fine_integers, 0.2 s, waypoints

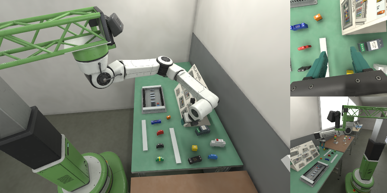R 730 -202 157, 9 36 -93, 96 -28 -2, 57. Base. Camera 336 -599 877, 24 69 -68, 91 -40 -9
73007,-20194,15723,-22966,-17140,-4279,5700,0,0,0

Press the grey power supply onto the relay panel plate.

77700,-21776,14425,-22007,-16909,-5439,5700,3,-4,0
